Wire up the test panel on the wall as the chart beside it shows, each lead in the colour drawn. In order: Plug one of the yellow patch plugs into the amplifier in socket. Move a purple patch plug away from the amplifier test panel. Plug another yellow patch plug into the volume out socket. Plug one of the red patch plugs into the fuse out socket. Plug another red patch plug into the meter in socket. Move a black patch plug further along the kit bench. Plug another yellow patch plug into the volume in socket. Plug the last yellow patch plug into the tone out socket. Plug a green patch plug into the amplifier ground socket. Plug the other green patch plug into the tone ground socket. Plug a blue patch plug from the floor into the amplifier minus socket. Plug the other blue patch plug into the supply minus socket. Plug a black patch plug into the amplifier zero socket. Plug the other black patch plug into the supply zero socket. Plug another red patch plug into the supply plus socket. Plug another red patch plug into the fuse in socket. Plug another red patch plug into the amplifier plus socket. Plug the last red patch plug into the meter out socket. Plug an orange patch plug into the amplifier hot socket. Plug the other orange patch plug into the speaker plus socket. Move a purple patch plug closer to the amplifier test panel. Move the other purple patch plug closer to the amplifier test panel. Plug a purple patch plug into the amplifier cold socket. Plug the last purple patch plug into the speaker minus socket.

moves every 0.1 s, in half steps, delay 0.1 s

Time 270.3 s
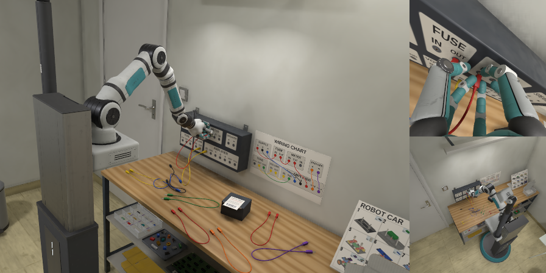C520 R519662707562556555550526417040t500464647i522493647m521529647r502512646l495491644e449545620

hold
hold
hold
hold
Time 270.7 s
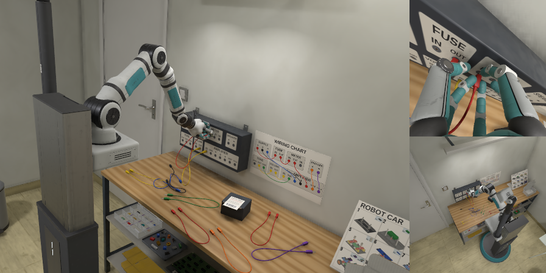C520 R519662707562556555550526417040t500464647i522493647m521529647r502512646l495491644e449545620

hold
Rt500507500m497495500r497497498l500504498
Rt500514500m492489500r494509501l490497501
Rr494509501l490497501
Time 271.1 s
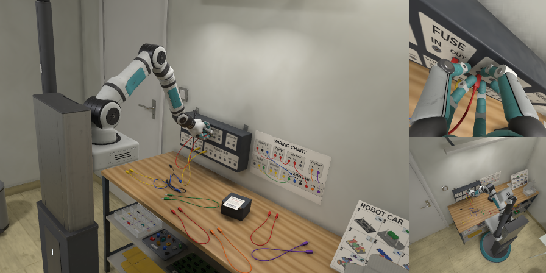C520 R519661708562555555550526417035t500470647i522493647m519526647r500514645l493490644e449545620

Rr494509500l490496500
Rr494509500l490496500
Rr496505499l494498499
Rr498502500l497499500
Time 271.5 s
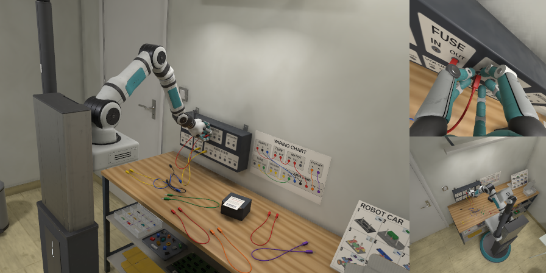C520 R519661708562555555550526417031t500478647i521493647m513518647r494524645l481486644e449545620

hold
Rr498497501l500503501
Rr496495501l499505502
Rr495495501l499505502
Rl499504502
